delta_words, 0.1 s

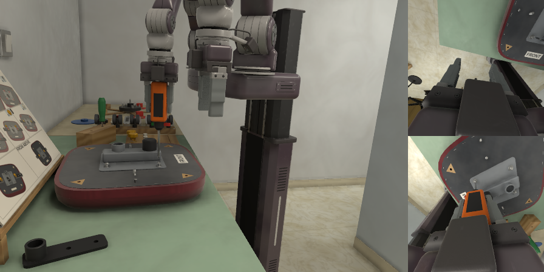R -118 124 834, -1 100 2, -100 -1 -1, 46. L 16 87 627, 0 100 1, -27 -1 96, 68. Base. Camera 1156, 1 23 97, 100 -4 0

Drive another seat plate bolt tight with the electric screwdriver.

R right 1 down 3 close 10 L right 0 tipaway 0 B500500500
